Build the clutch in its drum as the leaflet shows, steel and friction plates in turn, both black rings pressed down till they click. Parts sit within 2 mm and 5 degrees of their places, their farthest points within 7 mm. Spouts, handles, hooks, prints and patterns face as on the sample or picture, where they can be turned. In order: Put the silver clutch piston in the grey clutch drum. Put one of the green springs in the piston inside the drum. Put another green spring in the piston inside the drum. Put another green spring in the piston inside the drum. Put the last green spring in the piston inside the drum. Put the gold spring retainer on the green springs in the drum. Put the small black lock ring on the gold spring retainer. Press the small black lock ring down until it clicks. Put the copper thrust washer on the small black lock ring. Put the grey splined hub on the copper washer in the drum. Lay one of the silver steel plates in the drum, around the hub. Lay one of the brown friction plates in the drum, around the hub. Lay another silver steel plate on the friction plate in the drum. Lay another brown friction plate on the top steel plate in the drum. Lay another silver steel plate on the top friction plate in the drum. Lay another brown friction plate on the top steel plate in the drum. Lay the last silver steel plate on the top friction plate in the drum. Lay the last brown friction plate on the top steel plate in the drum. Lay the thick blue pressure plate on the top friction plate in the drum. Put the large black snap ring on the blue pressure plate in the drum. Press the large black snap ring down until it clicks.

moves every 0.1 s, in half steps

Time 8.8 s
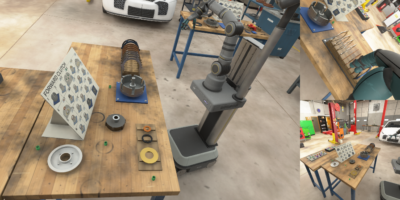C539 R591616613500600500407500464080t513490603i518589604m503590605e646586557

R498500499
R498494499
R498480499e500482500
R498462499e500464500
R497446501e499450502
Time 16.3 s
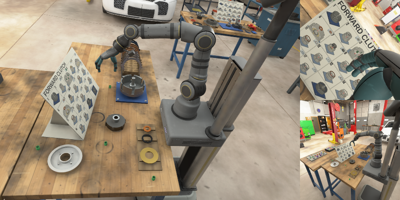C539 R468631455501600500403501475062t513502605i520576606m505577605e569572456

R443550396499494502500
R450554393499494502500
R458558391500494500500
R463562390500494500500
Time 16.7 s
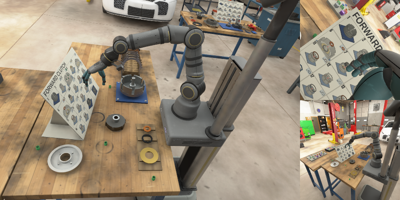C539 R459641436500600500404500471062t513502605i520576606m505577605e557576462

R469564391500494500500
R469564391499494502500
R472564390499494502500
R472562390499494502500
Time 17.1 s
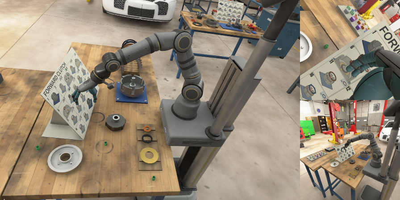C539 R453652416501600500405501468062t513502605i520576606m505577605e545581457

R472562390500494500500
R472562390500494500500
R472564390500494500500
R472564390499494502500
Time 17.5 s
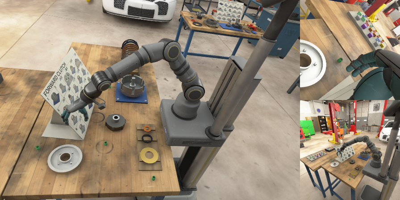C539 R448664396501600500407501464062t513502605i520576606m505577605e534590447

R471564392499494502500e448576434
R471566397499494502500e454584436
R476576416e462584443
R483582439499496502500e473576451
